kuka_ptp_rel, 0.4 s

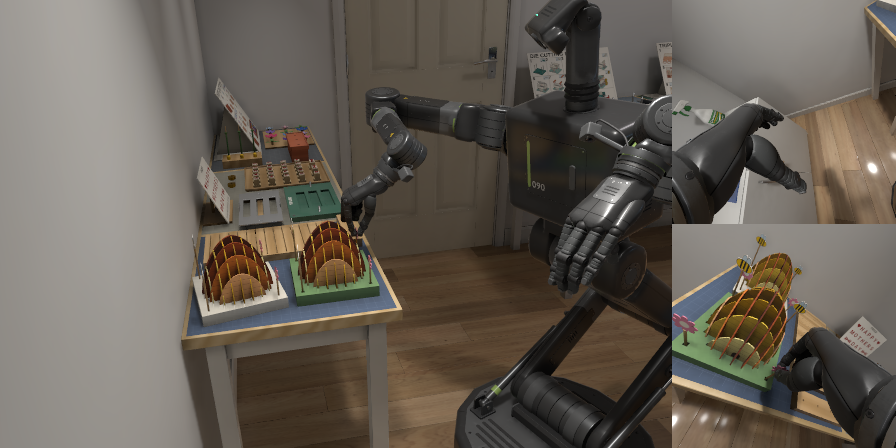R joints 111 69 -107 140 45 -88 100, 428 -281 87, 10 -3 -99, 90 -42 11, 0, tips 15 40 124, 16 53 126, 7 44 72, -10 41 64, -21 39 58. L joints 106 81 -64 134 85 -91 53, 383 301 231, 0 0 -100, -100 0 0, 96, tips 15 12 123, 21 -106 124, 4 -106 125, -13 -107 122, -28 -104 102. Torso joints 192. Base. Camera 1027 755 629, -43 -81 -40, -87 49 -5

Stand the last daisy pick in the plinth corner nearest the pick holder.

R: PTP_REL {A1 -0.37, A2 -0.13, A3 -0.13, A4 -0.13, A5 -0.43, A6 0.15, A7 0.19}
